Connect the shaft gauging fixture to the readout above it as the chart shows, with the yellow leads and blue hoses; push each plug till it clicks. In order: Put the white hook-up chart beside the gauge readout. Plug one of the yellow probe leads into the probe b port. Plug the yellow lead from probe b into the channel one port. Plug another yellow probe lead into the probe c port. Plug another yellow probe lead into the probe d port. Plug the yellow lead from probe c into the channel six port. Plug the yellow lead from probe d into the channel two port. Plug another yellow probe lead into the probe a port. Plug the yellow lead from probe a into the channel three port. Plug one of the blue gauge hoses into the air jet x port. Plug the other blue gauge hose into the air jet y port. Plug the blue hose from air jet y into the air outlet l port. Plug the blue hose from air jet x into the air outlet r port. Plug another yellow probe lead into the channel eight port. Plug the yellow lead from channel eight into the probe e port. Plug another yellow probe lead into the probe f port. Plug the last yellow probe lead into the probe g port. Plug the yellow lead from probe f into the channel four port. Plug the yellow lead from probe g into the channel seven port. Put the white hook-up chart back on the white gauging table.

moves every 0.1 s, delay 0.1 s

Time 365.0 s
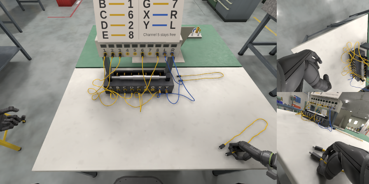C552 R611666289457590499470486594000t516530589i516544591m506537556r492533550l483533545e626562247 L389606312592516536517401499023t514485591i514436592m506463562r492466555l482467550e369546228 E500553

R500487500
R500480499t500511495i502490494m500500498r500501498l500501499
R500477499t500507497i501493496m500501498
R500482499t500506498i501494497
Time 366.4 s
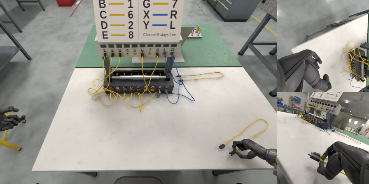C552 R610656289457590499470486594000t515529590i516544592m506538552r491536547l482535543e627554241 L389606312592516536517401499023t514485591i514436592m506463562r492466555l482467550e369546228 E500553

R490452504495511497500t501508497i502493496
R483451506492517497500t501509496i502492495
R477454510491520497500t501511495i501490494
R470460513490522497500t502512494i499490493
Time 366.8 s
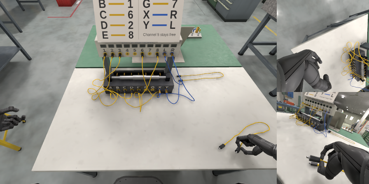C552 R606642291460592499484494599000t514530591i516543592m506538552r491536547l482535543e627540232 L389606312592516536517401499023t514485591i514436592m506463562r492466555l482467550e369546228 E500553

R465465516489523497500t502513493i502488492
R461471518489523498500t503514492i503487491
R458474520489524498500
R455478521489523499500e501504508
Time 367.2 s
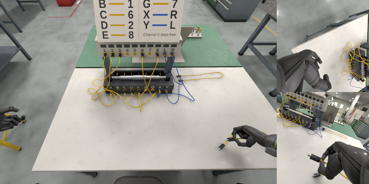C552 R595632297463593498510506599000t513530591i516543592m506538552r491536547l482535543e626534229 L389606312592516536517401499023t514485591i514436592m506463562r492466555l482467550e369546228 E500553

R453480522489523500500
R451484523489523501500
R449486525489523501500
R447489526489523502500
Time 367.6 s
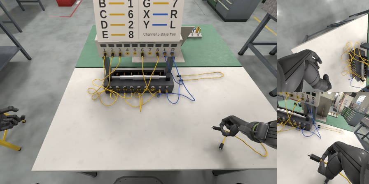C552 R580626305461592496534518592000t513530591i516543592m506538552r491536547l482535543e627540235 L389605312592516536517401499023t514485591i514436592m506463562r492466555l482467550e370546228 E500553

R446492526489524502500
R446495527489524503500
R446497527489524503500
R446499528489523504500
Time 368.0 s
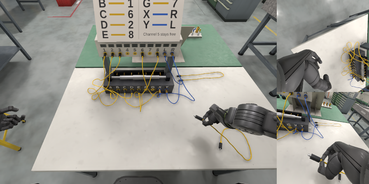C552 R563624313457590495556531577000t513530591i516543592m506538552r491536547l482535543e626557251 L389605312592516536517402499023t514485591i514436592m506463562r492466555l482467550e369546227 E500553

R446501528490523505500e468543570
R446503528490523506500e463521575
R447505529491524506500e461502576
R449507529491524506500e458492572
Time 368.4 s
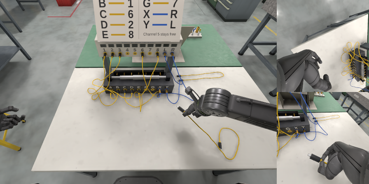C552 R545625322450587497571543557000t513530591i516543592m506538552r491536547l482535543e616568274 L389605312592516536517402499023t514485591i514436592m506463562r492466555l482467550e370546227 E500553

R452509529492524506500e456490564
R454512529492523507500e455497553
R456514529493523508500e457505542
R458517529493524509500
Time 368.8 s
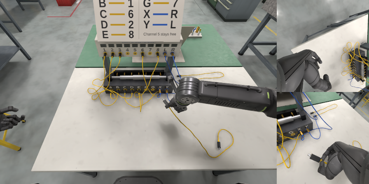C552 R530628332444583502579552533000t513530591i516543592m506538552r491536547l482535543e603566292 L389605312592516536517401499023t514485591i514436592m506463562r492466555l482467550e370546227 E500553

R461519528494524509500
R464523528495524509500
R468526528495524510500
R472530529496524510500
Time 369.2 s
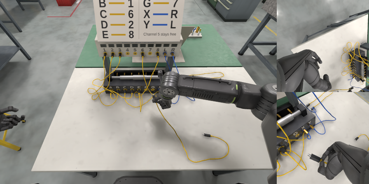C552 R518635342438578512579561508000t513530591i516543592m506538552r491536547l482535543e590572299 L389605312592516536517401499023t514485591i514436592m506463562r492466555l482467550e370546227 E500553

R476533529497524511500
R481538530498523510500
R486543530498521510500
R492542528499516507500e470521502
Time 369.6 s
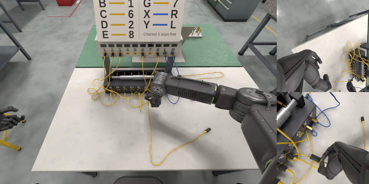C552 R510646352435572525571569487000t513530591i516543592m506538552r491536547l482535543e580581301 L389605312592516536517401499023t514485591i514436592m506463562r492466555l482467550e370545227 E500553

R497538525500510505500
R501526516
hold
R503505502
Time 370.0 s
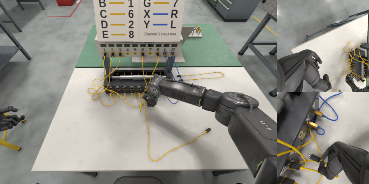C552 R509656359434569530567572480000t513530591i516543592m506538552r491536547l482535543e574585301 L389605311592516536517401499023t514485591i514436592m506463562r492466555l482467550e370545226 E500553

R502501500t503513493i503489492r500501499
Rt502508496i501492495
Rt502507497i501494497
Ri501493496
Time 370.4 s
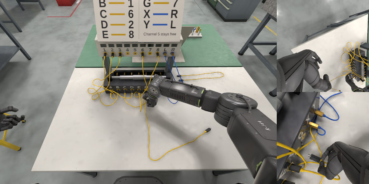C552 R509656359434569531567572481000t514530591i517543592m506538552r491536547l482535542e573585302 L389605312592516536517401499023t514485591i514436592m506463562r492466555l482467550e370545227 E500553

hold
hold
hold
hold
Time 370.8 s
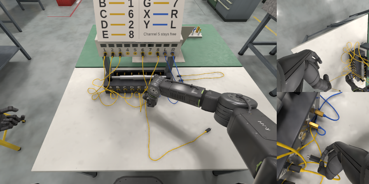C552 R509656359434569531567572481000t514530591i518543592m506538552r491536547l482535542e573585301 L389605312592516536517401499023t514485591i514436592m506463562r492466555l482467550e370545227 E500553

R502499499
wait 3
R502502504
R502504509
R502506513
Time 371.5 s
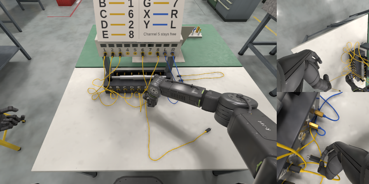C552 R509656360434569531567572481000t514530591i518543592m506538552r491536547l482535542e573585302 L389605312592516536517401499023t514485591i514436592m506463562r492466555l482467550e370545227 E500553

R502506514
R502504510
R502502506
R501500502500501499500
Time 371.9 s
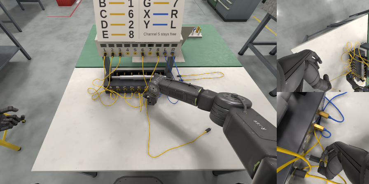C552 R510658364434569530566572481000t514530591i518543592m506538552r491536547l482535542e569585302 L389605311592516536517401499023t514485591i514436592m506463562r492466555l482467550e370545227 E500553

hold
R501499499
R501499499500500500500
hold
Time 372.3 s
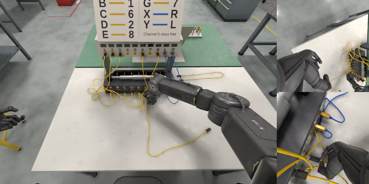C552 R510658364435569531567572480000t514530591i518543592m506538552r491536547l482535542e569585302 L389605311592516536517401499023t514485591i514436592m506463562r492466555l482467550e370545227 E500553

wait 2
R501499501
R501499504
R501499506
R501499507
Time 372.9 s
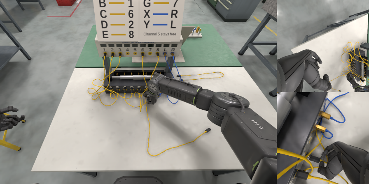C552 R510658366435569531567572480000t514530591i518543592m506538552r491536547l482535542e568585303 L389605312592516536517401499023t514485591i514436592m506463562r492466555l482467550e370545227 E500553

R500499509
R501499509
R501499507
R501498505t503509496i500492495
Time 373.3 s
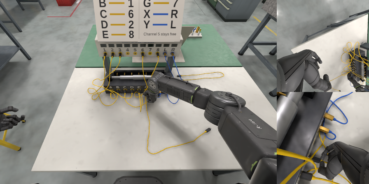C552 R510658368435569531567572480000t512530591i518543592m506538552r491536547l482535542e566585304 L389605312592516536517401499023t514485591i514436592m506463562r492466555l482467550e370546227 E500553

Rt503510495i500491494
Rt504512494i501489493
Rt505513493i502488492
Rt505514492i502487491
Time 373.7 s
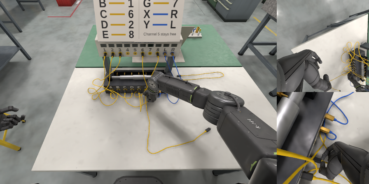C552 R510658369435569531567572480000t511531591i516543592m506538552r491536547l482535542e565585304 L389605312592516536517401499023t514485591i514436592m506463562r492466555l482467550e370546228 E500553

R501499502i503486490
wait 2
R501498503
R501497503
R502495503
R502494504
R502495507
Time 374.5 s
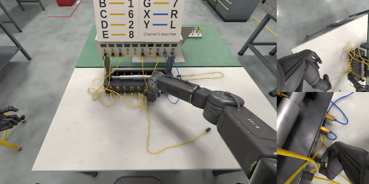C552 R510658369435569531567572480000t511531591i516543592m506538552r491536547l482535542e565585304 L389605312592516536517401499023t514485591i514436592m506463562r492466555l482467550e370546228 E500553

R501497510
R501498512
R501498512
R501498511
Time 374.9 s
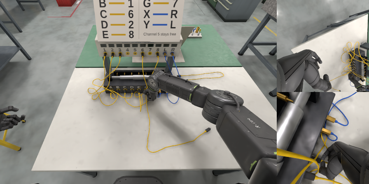C552 R510657371435570530567571480000t511531591i516543592m506538552r491536547l482535542e563585305 L389605312592516536517401499023t514485591i514436592m506463562r492466555l482467550e370546228 E500553

hold
hold
hold
hold
hold
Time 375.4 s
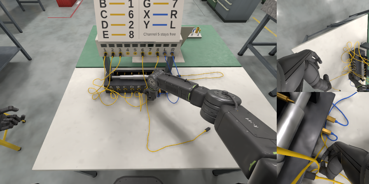C552 R510657372435570531567571480000t511532590i516544592m506538552r491536547l482535542e563585306 L389605312592516536517401499023t514485591i514436592m506463562r492466555l482467550e370546229 E500553

hold
R502499510
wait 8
R502500503t505511493i502488492m500500501r500500501l500500501
R502500495t504501499i500501498m500499504r500499503l501498502
R502500485t503489501i498515500m499499506r500498506l501499504e518499496
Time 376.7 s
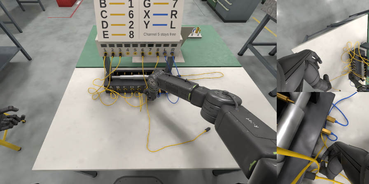C552 R510657371435569531567572480000t511531591i516544592m506538553r491536547l482535543e564585306 L389605312592516536517401499023t514485591i514436592m506463562r492466555l482467550e370546229 E500553

R501500476t503486500i498517500m500498507r500498507l501498506e522499495
R501496468t501483500i497519500m500499506r500499505
R501488466500499501500t500489500i499510500m500500505r500499503
R502470474501498503500t499495500i499504500
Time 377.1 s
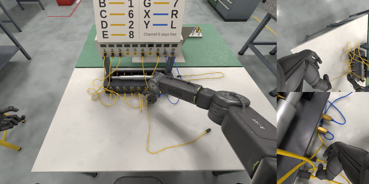C552 R510657363435569531567572480020t514516591i514562591m506536561r492534554l483533549e572584301 L389606311592516536517401499023t514485591i514436592m506463562r492466555l482467550e370545226 E500553

R503452485501496505500r500500501l500500501
R503437494503493506500t500501500
R503429497504490507500e530471501
R502428497506485506500e528469501
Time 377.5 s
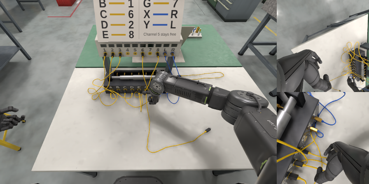C552 R511642359431566530564575484024t513514591i513564592m505537563r492534555l482532550e582579301 L389605312592516536517401499023t514485591i514436592m506463562r492466555l482467550e370546227 E500553

R501430497509481505500e524470501
R500437498511479504500e520474500
R500444500512477503500
R500453503513477502500
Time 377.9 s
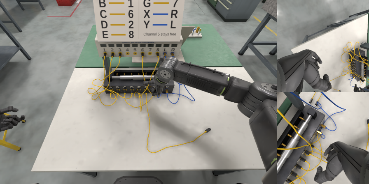C552 R510621358423560522562579504023t513514591i513564592m505537563r492534556l482532550e589570301 L389605312592516536517401499023t514485591i514436592m506463562r492466555l482467550e370546227 E500553

R500460505514477501500
R501465507515478500500
R502468507515478499500
R504471509515479498500
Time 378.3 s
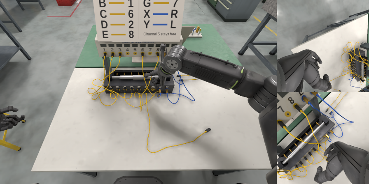C552 R510608359418557511557576530023t513514591i513564592m505537563r492534556l482532550e592565301 L389605312592516536517401499023t514485591i514436592m506463562r492466555l482467550e370545227 E500553

R505475510515479498500
R506479510515481498500
R507483510514483498500
R507486509513485498500
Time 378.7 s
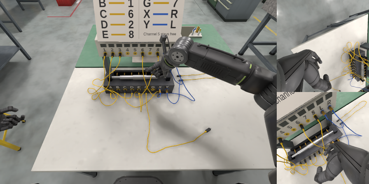C552 R511601362418558502549568554023t513514591i513564592m505537563r492534556l482532550e594563300 L389605312592516536517401499023t514485591i514436592m506463562r492466555l482467550e370545227 E500553

R507488508511487498500
R505491505508491498500
hold
hold
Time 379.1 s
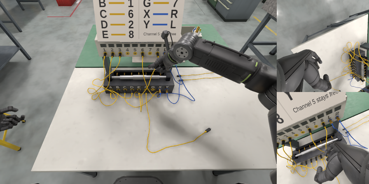C552 R513597365420560497543560568023t513514591i513564592m505537563r492534556l482532550e595562300 L389605312592516536517401499023t514485591i514436592m506463562r492466555l482467550e370545227 E500553

hold
hold
B500499500
B503493500
B509482500
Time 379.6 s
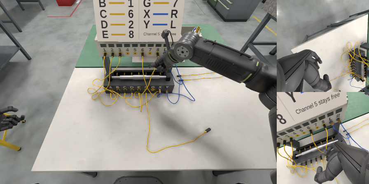C552 R513597365420560497542559568023t513514591i513564592m505537563r492534556l482532550e596562300 L389605312592516536517401499023t514485591i514436592m506463562r492466555l482467550e371545227 E500553

B516468501
B522457501
B526448501
B528444501
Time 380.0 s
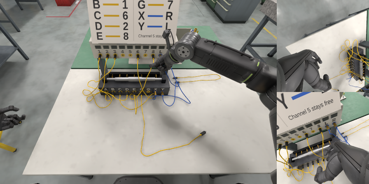C552 R514597366420560497543559568023t513514591i513564592m505537563r492534556l482532550e600562302 L390605312592516536517401499023t514485591i514436592m506463562r492466555l482467550e374545229 E500553

B527444502
B525449501
B521457501
B516467501
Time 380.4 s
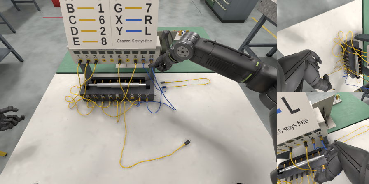C552 R512597365420560497542559568023t513514591i513564592m505537563r492534556l482532550e596562300 L388605311592516536517402499023t514485591i514436592m506463562r492466555l482467550e370545227 E500553

B510480501
hold
hold
hold
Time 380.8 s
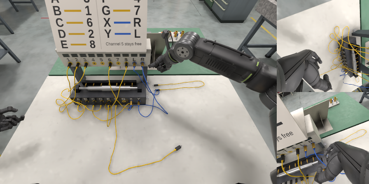C552 R512597365420560497542560568023t513514591i513564592m505537563r492534556l482532550e593562299 L388605311592516536518402499023t514485591i514436592m506463562r492466555l482467550e368545226 E500553

hold
hold
hold
hold
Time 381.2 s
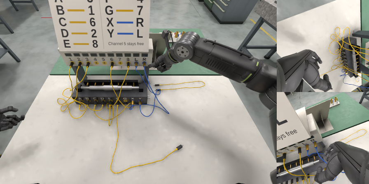C552 R513597365420560497542559568023t513514591i513564592m505537563r492534556l482532550e595562300 L389605312592516536517401499023t514485591i514436592m506463562r492466555l482467550e370546227 E500553

hold
R499499498
hold
hold
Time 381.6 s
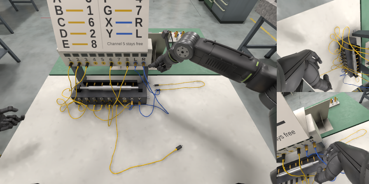C552 R513597365420560497542559568023t513514591i513564592m505537563r492534556l482532550e595562300 L389605311592516536517401499023t514485591i514436592m506463562r492466555l482467550e370545227 E500553

hold
R504498502503497499500
R506496505507493498500
R508494508510489497500
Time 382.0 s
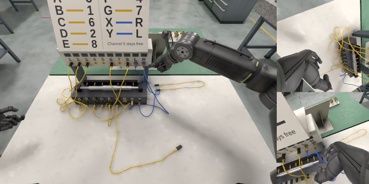C552 R513597365421561497542558570023t513514591i513564592m505537563r492534556l482532550e595562300 L389605312592516536517401499023t514485591i514436592m506463562r492466555l482467550e370545227 E500553

R510494511511488496500
R514495513513486495500
R517497516515485493500
R520500518516484492500
